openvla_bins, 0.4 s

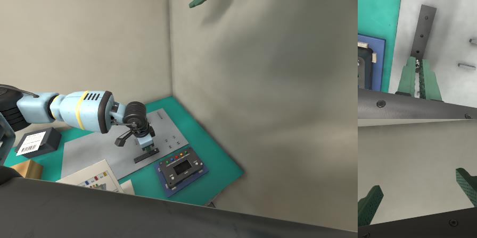R 26 -391 323, -45 -36 82, 30 80 52, 110. L -144 132 549, 0 69 72, -50 -62 60, 8. Base. Camera 1418, 0 -70 -71

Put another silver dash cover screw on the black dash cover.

128 128 128 128 128 128 255 160 112 114 128 128 128 0 128 128 128
